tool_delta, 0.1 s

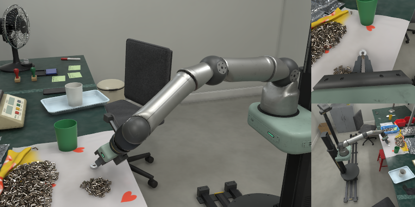R -177 599 979, -54 72 44, 63 0 78, 9. Base. Camera 638, 0 38 93, 100 0 0

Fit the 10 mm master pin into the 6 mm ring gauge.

R500500500500500500492
